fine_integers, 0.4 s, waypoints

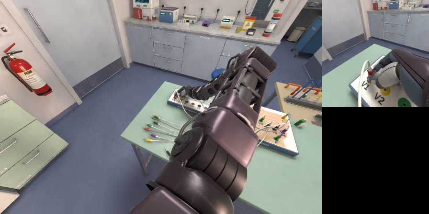R 321 -591 903, 62 35 -71, 48 -88 -1, 0, tips 15 31 104, 14 48 105, 6 37 53, -9 36 47, -18 35 43. Base. Head -56 48. Camera 93 -69 1413, 37 -56 -74, -83 -55 0
32124,-59102,90255,-26472,-6682,-10894,0,1537,3068,10382,1386,4841,10545,565,3737,5282,-852,3613,4730,-1834,3515,4291,0,0,0,-9856,8305

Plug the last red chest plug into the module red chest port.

32172,-59041,90165,-26455,-6675,-10862,526,1525,2708,10388,1350,5161,10565,559,3724,5320,-861,3623,4707,-1803,3524,4301,-17,-4,0,-9850,8305
